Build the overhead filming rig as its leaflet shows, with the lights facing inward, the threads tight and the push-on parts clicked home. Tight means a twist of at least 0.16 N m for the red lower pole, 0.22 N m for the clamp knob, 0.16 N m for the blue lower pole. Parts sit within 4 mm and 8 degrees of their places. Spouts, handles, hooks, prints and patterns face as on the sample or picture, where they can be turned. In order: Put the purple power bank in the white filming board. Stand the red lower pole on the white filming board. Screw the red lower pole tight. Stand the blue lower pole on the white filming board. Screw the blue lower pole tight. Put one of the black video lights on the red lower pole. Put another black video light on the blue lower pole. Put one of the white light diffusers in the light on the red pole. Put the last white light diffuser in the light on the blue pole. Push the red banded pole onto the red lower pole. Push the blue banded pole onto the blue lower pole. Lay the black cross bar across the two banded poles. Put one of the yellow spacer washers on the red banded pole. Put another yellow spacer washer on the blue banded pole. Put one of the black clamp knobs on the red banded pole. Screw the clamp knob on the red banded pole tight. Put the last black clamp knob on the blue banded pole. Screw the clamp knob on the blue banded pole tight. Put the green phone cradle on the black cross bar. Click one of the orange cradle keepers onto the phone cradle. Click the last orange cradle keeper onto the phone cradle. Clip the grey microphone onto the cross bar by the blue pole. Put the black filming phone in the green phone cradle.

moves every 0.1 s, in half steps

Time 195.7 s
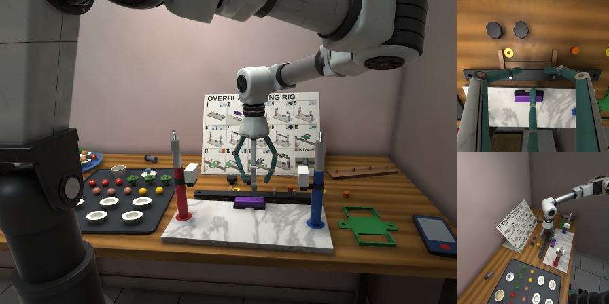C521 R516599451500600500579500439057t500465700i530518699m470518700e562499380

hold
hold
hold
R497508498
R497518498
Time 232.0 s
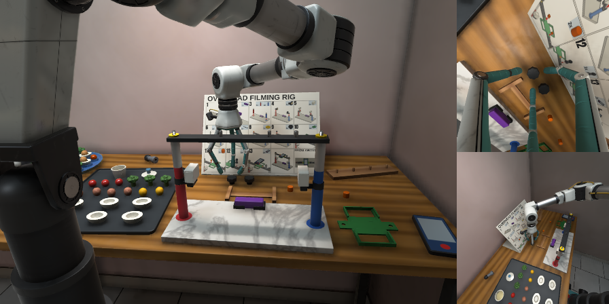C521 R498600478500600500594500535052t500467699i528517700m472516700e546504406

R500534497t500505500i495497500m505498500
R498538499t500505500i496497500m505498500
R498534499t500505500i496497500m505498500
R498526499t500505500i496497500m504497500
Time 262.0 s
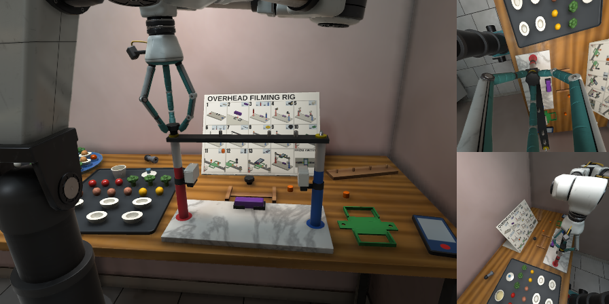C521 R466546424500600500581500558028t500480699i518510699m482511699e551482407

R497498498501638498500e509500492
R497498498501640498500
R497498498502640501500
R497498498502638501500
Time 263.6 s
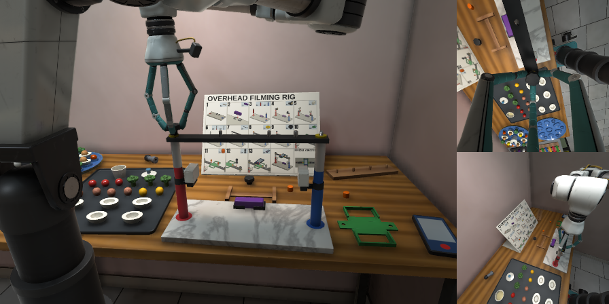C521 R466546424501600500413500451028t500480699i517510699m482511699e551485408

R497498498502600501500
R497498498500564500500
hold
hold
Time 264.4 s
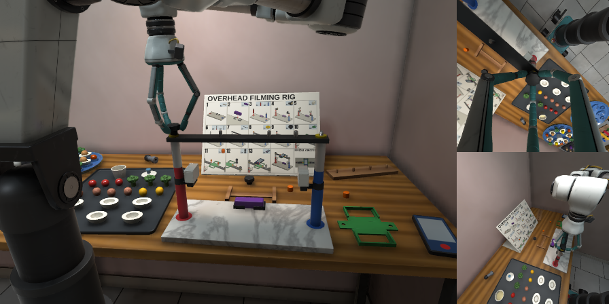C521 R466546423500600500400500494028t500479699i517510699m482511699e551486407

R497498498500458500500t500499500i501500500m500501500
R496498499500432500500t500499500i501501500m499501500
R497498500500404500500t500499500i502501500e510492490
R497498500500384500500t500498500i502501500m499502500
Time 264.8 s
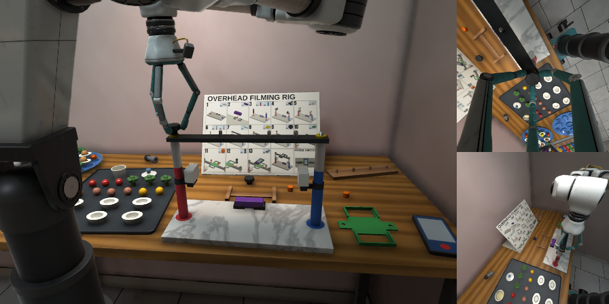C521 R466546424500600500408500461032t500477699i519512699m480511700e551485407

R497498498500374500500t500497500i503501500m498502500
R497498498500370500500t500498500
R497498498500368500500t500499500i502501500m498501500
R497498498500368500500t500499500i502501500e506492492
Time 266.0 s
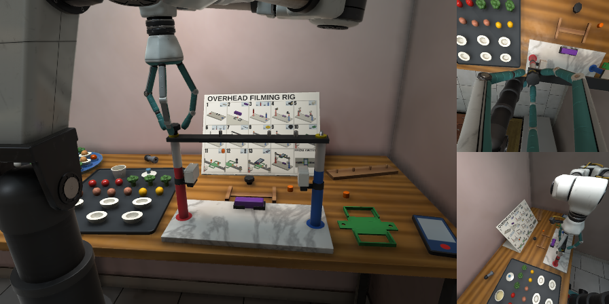C521 R466546423500600500591500458040t500474699i523513699m477514700e551483408

R497498498500368500500
R497498498500368500500e507494490
R497498498500368500500
R498498499500368500500
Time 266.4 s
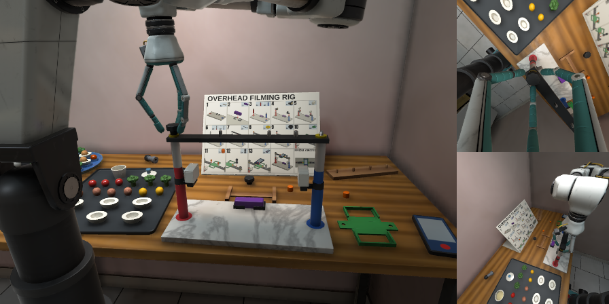C521 R465546424500600500594500534040t500474699i523513699m477514700e551482408

R498498499500368500500
R498498499500368500500
R497498498498368499500e508490493
R497498498498368499500
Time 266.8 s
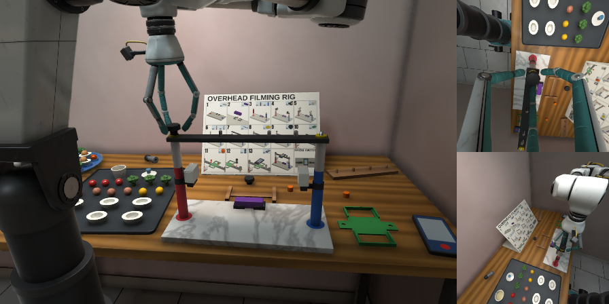C521 R466546424500600500552500586040t500474699i523513699m477514700e551482407

R497498498498368499500
R497498498500368500500
R497498498500368500500
R497498498500370500500
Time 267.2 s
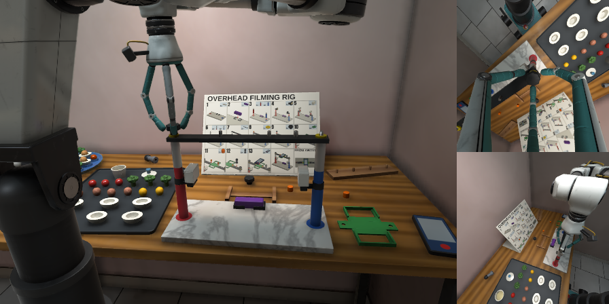C521 R466546423500600500467500595040t500474699i523513699m477514700e551481407

R497498498500384500500
R497498498500406500500
R498498499500440500500
hold
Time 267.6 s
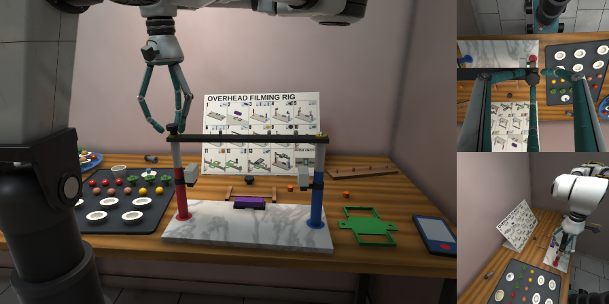C521 R466546423500600500423500564040t500474699i523513699m477514700e551482407

hold
hold
hold
Rt500502500i498499500m503498499
R497498498500504500500t500504500i496498500m505497499
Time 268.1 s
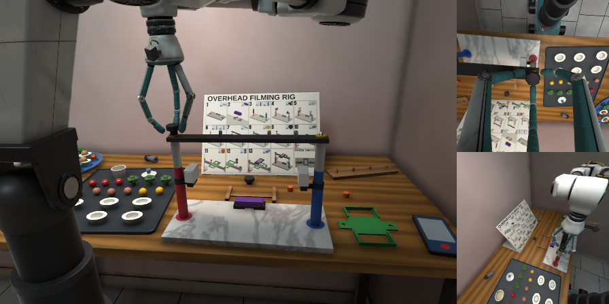C521 R466546424500600500418500557037t500475699i522513699m479513699e552482407

R497498498500508500500t500504500i496498500m504497500
R497498498500512500500t500504500i496498500m503498500
R497498498500522500500t500504500i496498500m499500500e503494492
R497498498500538500500t500499500i500499500
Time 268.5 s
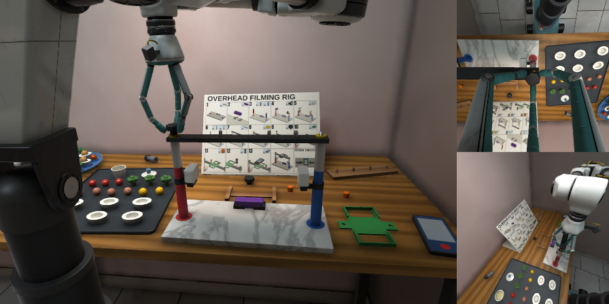C521 R466546423500600500424500565031t500479700i519511700m480512700e552481407

R497498498500562500500t500506498i492495497m510494497
R496498499500586500500t500512496i484491494m517490494
R497498498501608498500i485493495m515491495
R497498498501622498500t500512496i482493494m516489494e508500493
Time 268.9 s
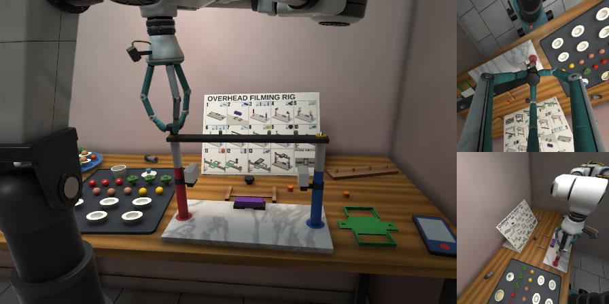C521 R466546423500600500466500594028t500480699i518509699m482512699e551482407

R497498498500630500500
R497498498500632500500m516488494
R498498499500634500500
R497498498500634500500
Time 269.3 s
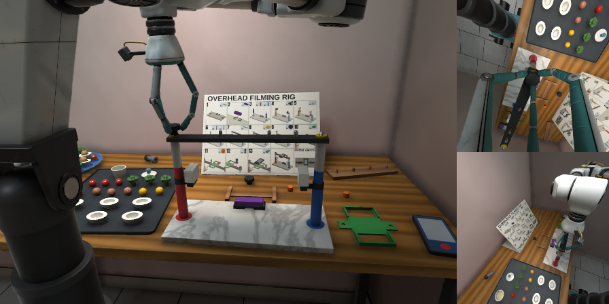C521 R466546423500600500532500595028t500480698i518509699m482511699e551482407

R497498498501634498500e509500492
R497498498501634498500
R497498498501634498500
R497498498500634500500
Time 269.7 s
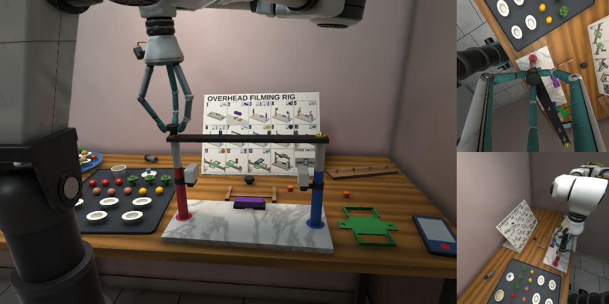C521 R466546424501600500594499535028t500480698i518509699m482511699e551482408

R498498499502634501500
R497498498502634501500e510500487
R497498498501634498500
R497498498500634500500
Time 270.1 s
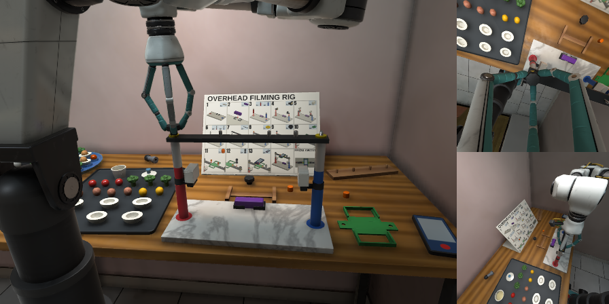C521 R466546424500600500591500458028t500480698i518509699m482511699e551483407

R497498498500634500500
R497496498500636500500
R497496498501636498500e508498493
R497498498501634498500t500511497i482494494m516487494
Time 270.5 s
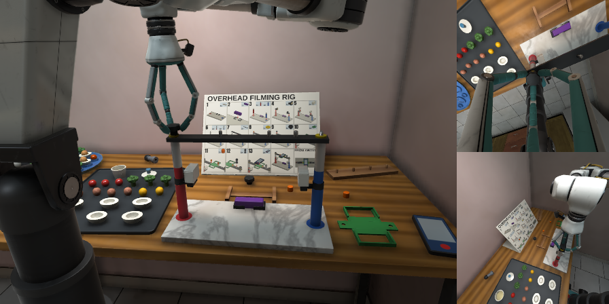C521 R466546424500600500543500410028t500480698i518509699m482511699e551484407

R497498498501634498500
R497498498502634501500
R497496498502634501500t500512497i480494494
R497496498500632500500t500514496i477493492m518484492
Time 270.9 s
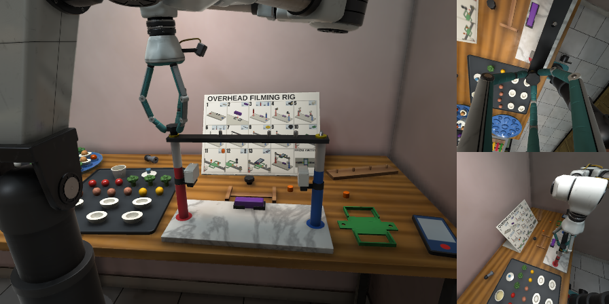C521 R466546424500600500458500409028t500480699i519507699m484512699e551485407

R497496498500618500500t500516495i474493491m519482491
R497498498500598500500t500517494i472494490m520481490e504498491
R497498498501562498500i471495490m518479491
R497496498501532498500i470497490m516477491
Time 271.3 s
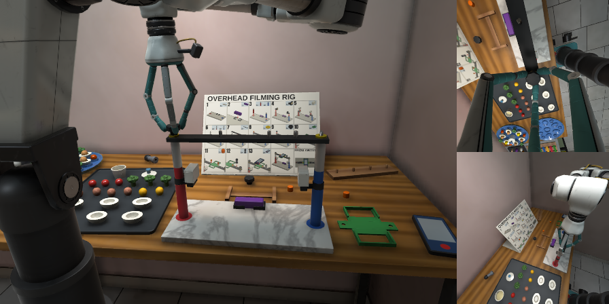C521 R466546424500600500419500442027t500480698i520505699m487515698e551485407

Ri469499490m515474491
hold
Ri469501490m514473490
hold
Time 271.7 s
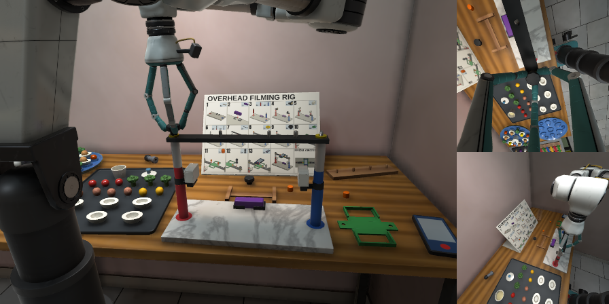C521 R466546424501600500418501443027t500480698i520505699m486514698e551485408

Rt501517495i467502490m514472490
hold
R495496496t501517495i467503490m514471490
hold
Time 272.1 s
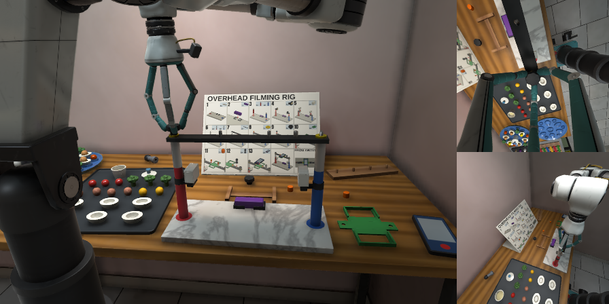C521 R466546424501600500418501443027t500480698i519506699m485513699e551485408

hold
R497496498
hold
hold
R497496498500526500500
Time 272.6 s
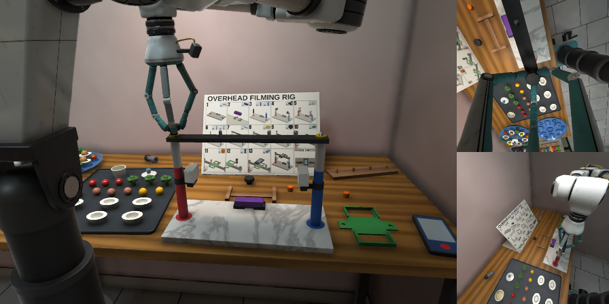C521 R466546423501600500417501444027t500480698i519506699m484512699e551485408

R497496498500546500500
R497496498500554500500
R497496498500548500500
R497496498500534500500
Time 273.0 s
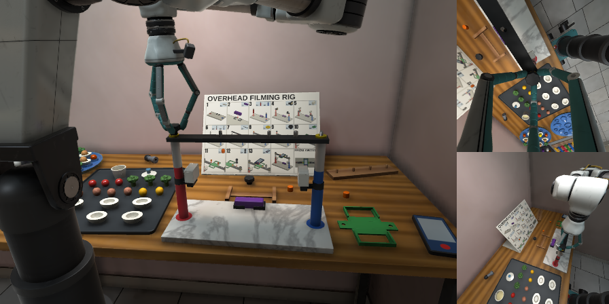C521 R466546423500600500405500468027t500480698i518506699m484512699e551485407

Rt501517495i469503491
Rt501517495
Rt501517495
Rt501518495
Rt501518495
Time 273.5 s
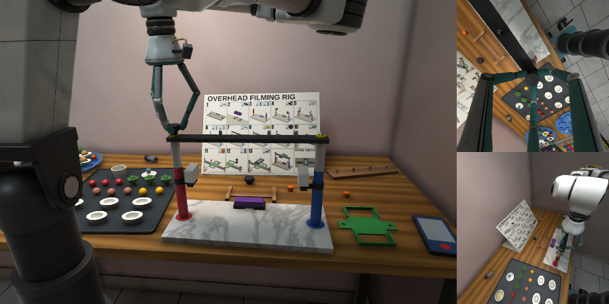C521 R466546423500600500404500472027t500480699i518506699m484513699e551486407

Rt501518495
Rt501512496i479500494m513482493
R496494499t500504499i494501499m503494499
R497490498t500499500i500501500m499500500
R497478498t500499500i501501500m498500500
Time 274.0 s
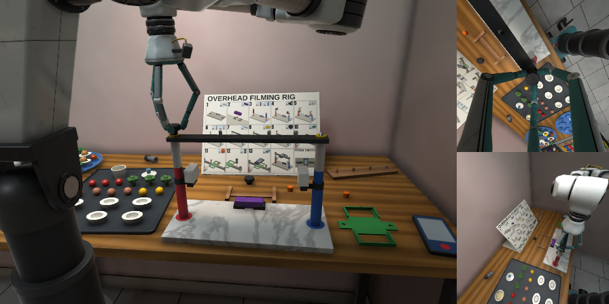C521 R466546423500600500404500472030t500478699i520506699m483514699e551485407

R503466500500500500500t500498500i501501500m498500500
R521460508500492500500t500498500i501501500m498501500
R547464520500482500500t500494500i506505500m494502500
R581478535500468500500t500488500i510509500m489504500
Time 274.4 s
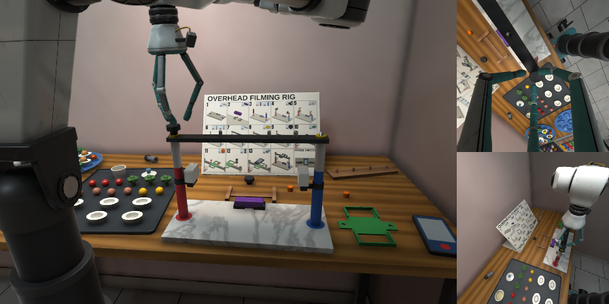C521 R469540425500600500405500469037t500475699i522509699m480515699e553482405

R605496546500458500500i509508500m490503500
R617512557500452500500i505505500
R616524566501448498500
R607538574501446498500i500501500
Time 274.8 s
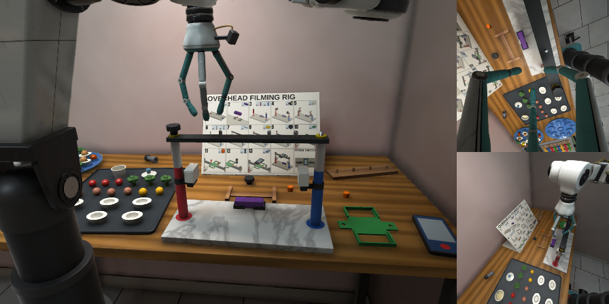C521 R488541434499600500416499445057t500465699i531517699m470518699e562481388

R595550580501444498500i500501500
R580564587501444498500e507508480
R566576589501444498500
R549586591501446498500
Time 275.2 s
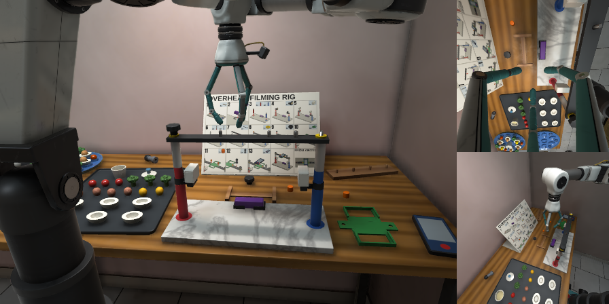C521 R503552448500600499438499421058t500465699i531517699m470518699e563483384

R538594590501448498500
R528600586501450498500
R522606581503452500500
R520612574503452500500
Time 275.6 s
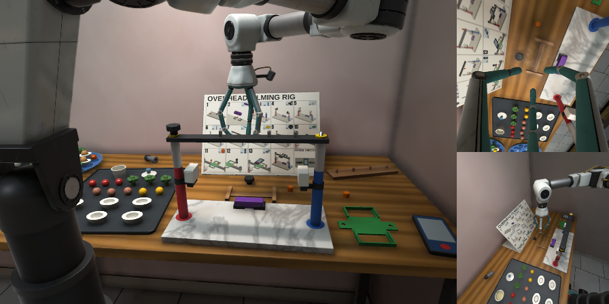C521 R510569464500600499464499407058t500465699i531517699m470518699e559489392

R517616568503452500500
R512620554503452500500
R510616540503456500500
R505596524503466500500
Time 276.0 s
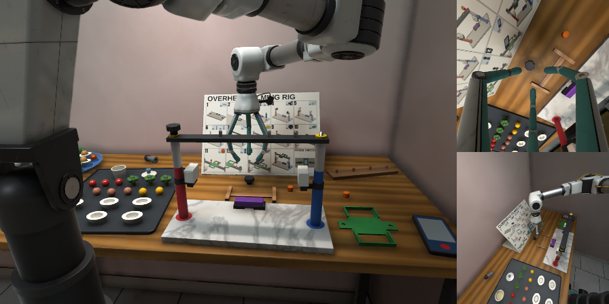C521 R512589474500600499491499400058t500465699i531517699m470518699e554497398

R502568511503476500500
R499538502
hold
hold
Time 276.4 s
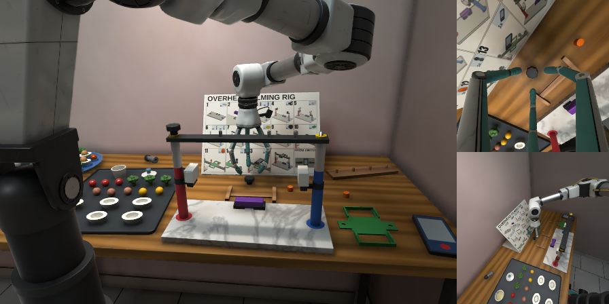C521 R513599476500600500502500400058t500465699i531517699m470518699e552501400

R497498498501500498500
hold
hold
R498498499
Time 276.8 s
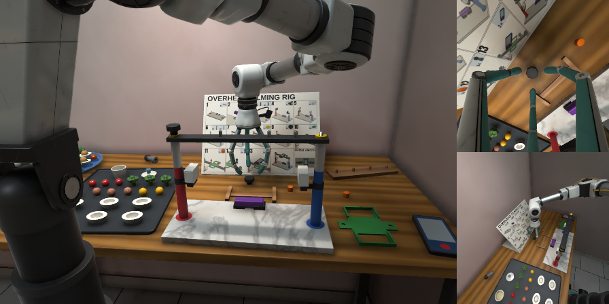C521 R513599476500600500502500400058t500465699i531517699m470518699e552501400

R497508500t500504500i496498500m504497500e498498503
R497520500
R496532502t500504500i496498500m504497500
R496538502t500504500i496498500m504498500
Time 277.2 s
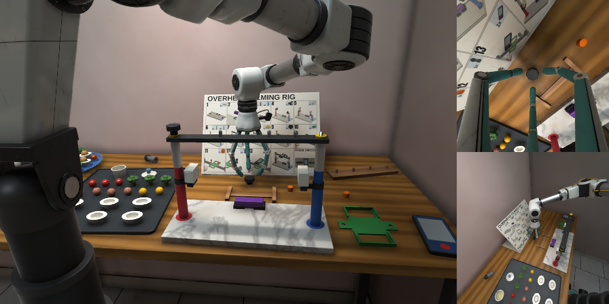C521 R513602476501600500502500400049t500469699i527516699m474515699e551501401

R498536499t500504500i496498500m504498500
R498526499502500501500t500504500i496498500m504498500
R497514498t500504500i496498500m504498500
Rt500504500i496498500m504498500
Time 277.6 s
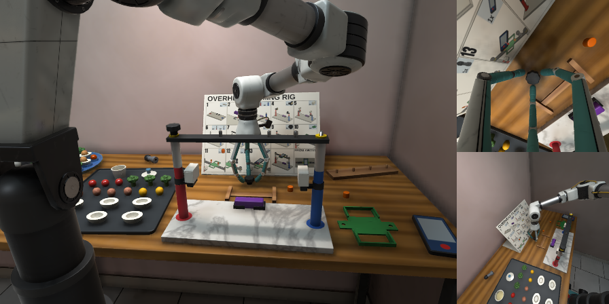C521 R513607476500600500502500400038t500474699i522513699m479512699e550503401

Rt500504500i496498500m504498500
Rt500503500i496498500m504498500
Rt500504500i496498500m504497500
Rt500500501i499499500m501499500
Rt500504499i494496498m506496498
